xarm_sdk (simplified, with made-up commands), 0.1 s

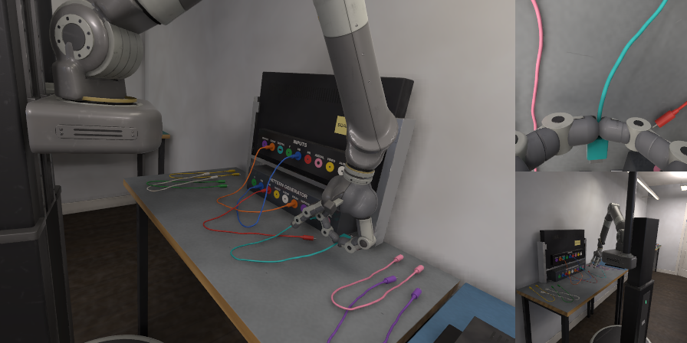R 552 -195 61, 8 16 -98, -31 94 12, 0, tips 0 -14 157, 30 107 170, 0 7 160, -30 112 168. Base. Camera 93 -637 391, 43 85 -28, 90 -42 11
arm.set_servo_cartesian([552.3, -195.5, 60.8, 172.8, 7.0, -162.5])
arm.set_gripper_position(0)
arm.move_thumb(0.0, -13.8, 157.4)
arm.move_index(30.3, 106.6, 170.1)
arm.move_middle(0.0, 6.8, 160.4)
arm.move_ring(-30.3, 111.7, 167.6)
base.move(0.0, 0.0, 0.0)

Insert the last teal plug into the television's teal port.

arm.set_servo_cartesian([549.0, -177.6, 88.3, 172.8, 7.0, -162.4])
arm.set_gripper_position(2)
arm.move_thumb(0.0, -6.4, 153.3)
arm.move_index(30.3, 102.2, 172.6)
arm.move_middle(0.0, -6.7, 151.9)
arm.move_ring(-30.3, 112.8, 166.8)
base.move(0.1, 0.0, 0.0)
